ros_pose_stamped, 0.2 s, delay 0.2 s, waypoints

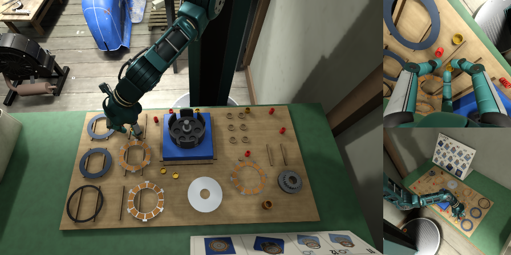R 406 -219 854, 4 -8 -100, -39 92 -9, 21, tips 0 -21 152, 15 9 154, -16 9 153. Base. Camera 679 30 1450, -46 -8 -89, -16 99 -1
pose: {position: {x: 0.4057, y: -0.2191, z: 0.8542}, orientation: {x: -0.197, y: 0.979, z: -0.042, w: 0.011}}
gripper: {position: 0.0214}
thumb: {thumb_x: 0.0000, thumb_y: -0.0214, thumb_z: 0.1523}
index: {index_x: 0.0153, index_y: 0.0088, index_z: 0.1536}
middle: {middle_x: -0.0155, middle_y: 0.0090, middle_z: 0.1532}
base: {forward: 0.0000, left: 0.0000, turn_left: 0.000}

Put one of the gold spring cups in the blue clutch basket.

pose: {position: {x: 0.4057, y: -0.2191, z: 0.8642}, orientation: {x: -0.197, y: 0.979, z: -0.042, w: 0.010}}
gripper: {position: 0.0065}
thumb: {thumb_x: 0.0000, thumb_y: -0.0212, thumb_z: 0.1523}
index: {index_x: 0.0116, index_y: 0.0070, index_z: 0.1512}
middle: {middle_x: -0.0120, middle_y: 0.0072, middle_z: 0.1519}
base: {forward: -0.0004, left: 0.0000, turn_left: 0.000}
